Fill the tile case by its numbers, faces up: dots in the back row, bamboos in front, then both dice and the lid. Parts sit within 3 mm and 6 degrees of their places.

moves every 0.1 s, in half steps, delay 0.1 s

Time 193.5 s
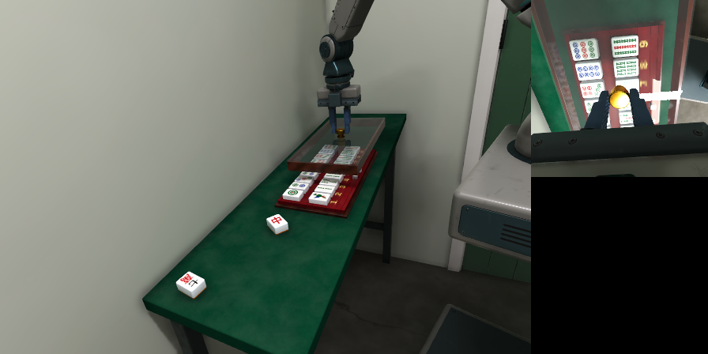C527 R542580463502600498588498453027e573455414

R458516425
R473512452
R487508475
R495504490
hold
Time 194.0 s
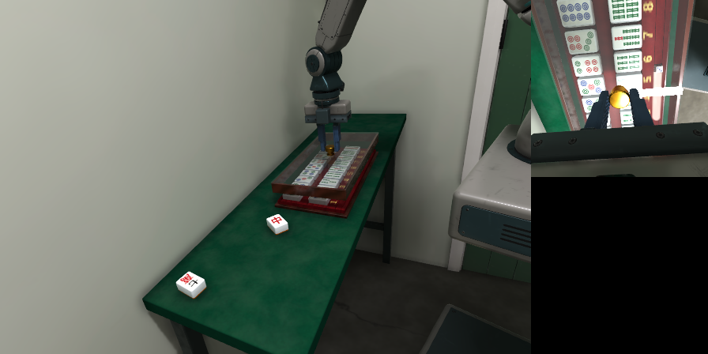C527 R534584449502600497588497453027e568455409

hold
hold
hold
R502504501
R502512501
R502514501
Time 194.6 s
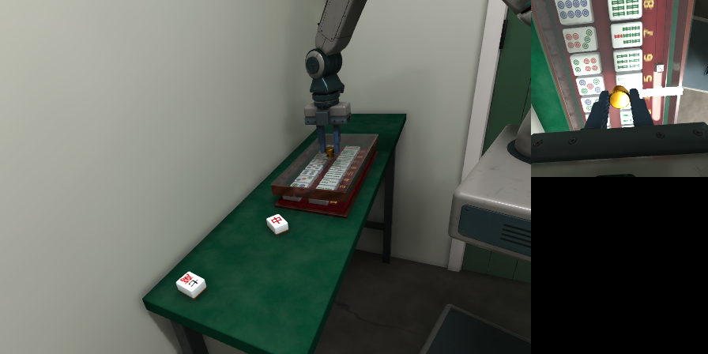C527 R534586449502600497588497453027e568456410

R500512500
R500508500
R500506500
R501504496
R502502492
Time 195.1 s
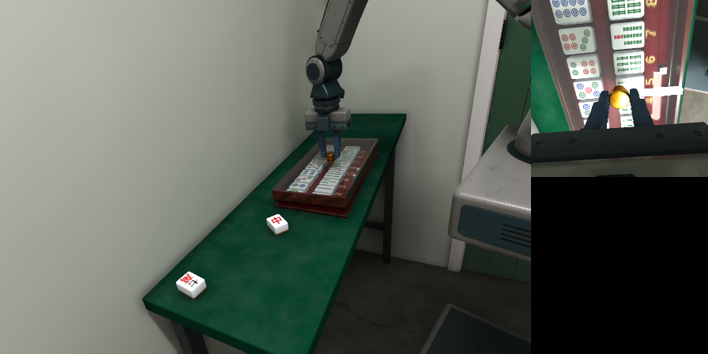C527 R534589449502600497588497453027e567458411

R502504494502500501500
R501506498
R500508500502500501500
R502510501503500503500
R502508501
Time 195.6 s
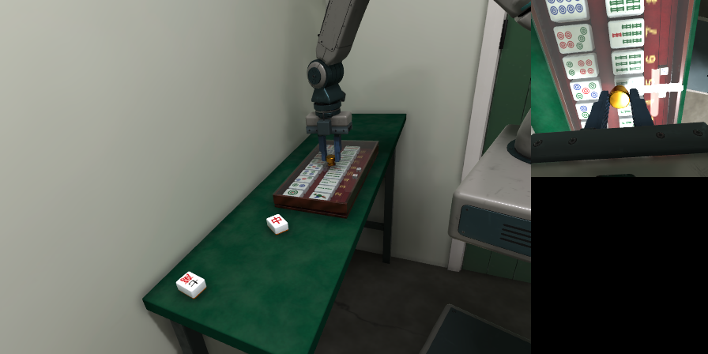C527 R534591448501600499588498453027e566458411

R502504499502500501500
R500500500
hold
hold
R500498500
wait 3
R500500500500500500510
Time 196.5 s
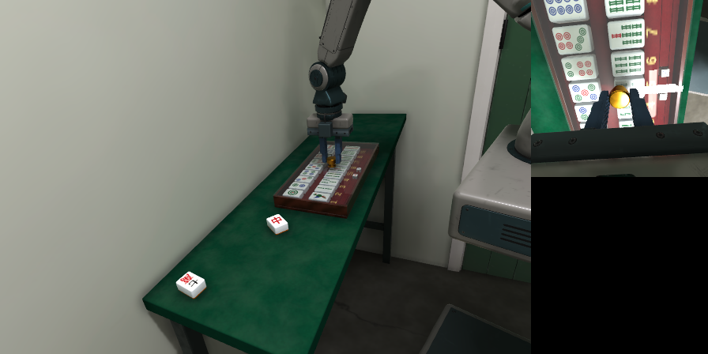C527 R534592448501600500588500453027e565458411

R500500500500500500508
hold
hold
R500496500
R502486501
R502470499
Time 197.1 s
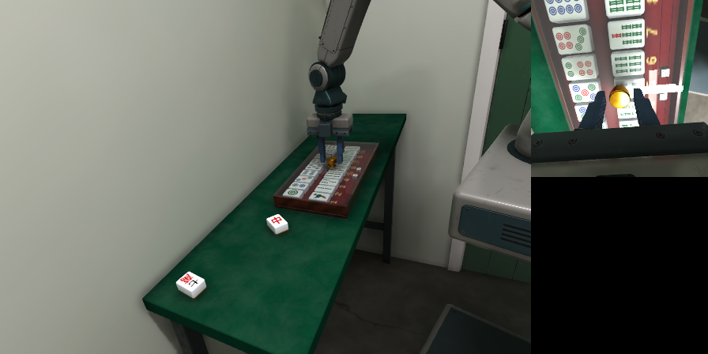C527 R534591448501600500588500453037e566458410

R507450496
R514436488500500500540
R526426477500500500540
R535422469498500499533
R542424467
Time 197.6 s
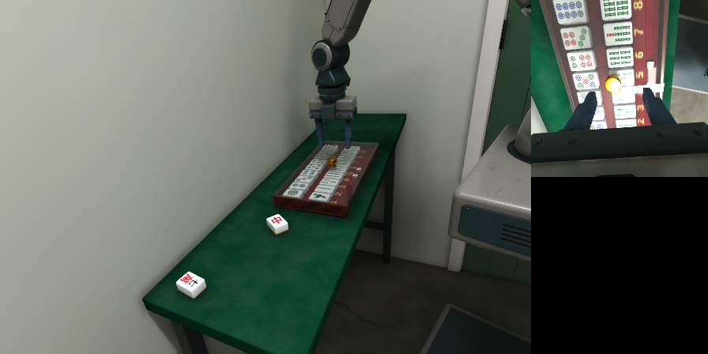C527 R538576445500600501588500453075e577446401

R539434468
R528450475
R517466484
hold
R502496499
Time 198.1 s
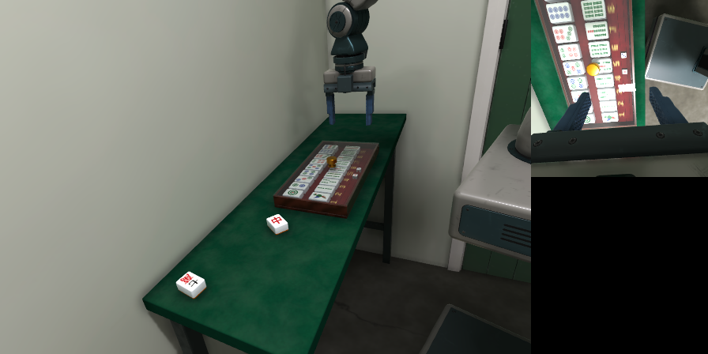C527 R546562439500600500588500453080e587439394

hold
hold
hold
hold
hold
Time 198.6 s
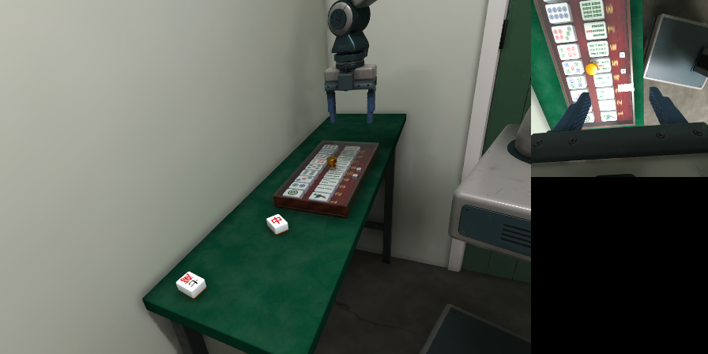C527 R546562438501600500588499453080e588439394

hold
hold
hold
hold
hold
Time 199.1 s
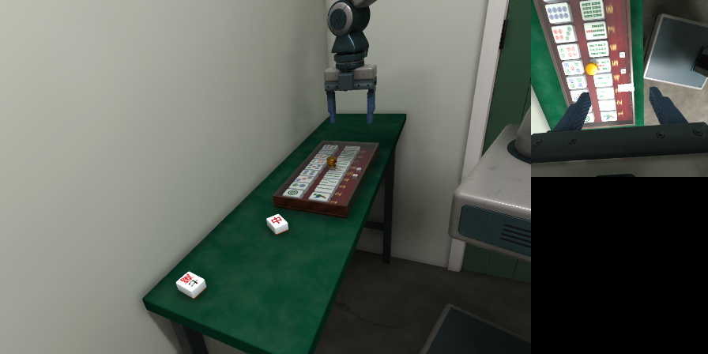C527 R546562438501600500588499453080e588439394

done
